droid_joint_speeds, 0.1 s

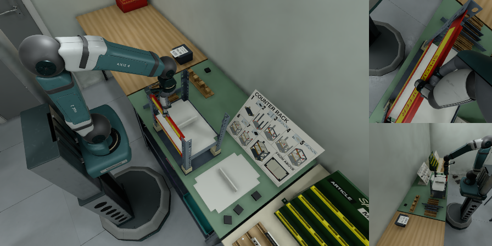R joints 1 -7 131 56 -85, 352 -38 1163, -6 -60 -80, 8 79 -60, 0, tips 36 53 116, 22 48 122, 5 40 64. Torso joints 739. Base. Camera 164 -531 1908, 25 48 -84, 88 -47 0

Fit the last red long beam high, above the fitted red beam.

[0.01, -0.02, 0.15, -0.13, -0.01, 1.00, 0.000, 0.000, 0.000, 0.000, 0.000, 0.000, 0.000, 0.000, 0.000, 0.000, 0.000, 0.000, 0.00]
